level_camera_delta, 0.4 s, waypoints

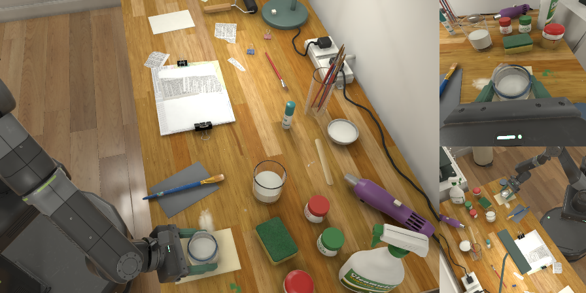R -33 837 298, 81 53 26, 30 0 -95, 71. Camera 871, 0 82 57, 100 0 0

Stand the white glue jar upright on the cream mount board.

R499504500500500500490
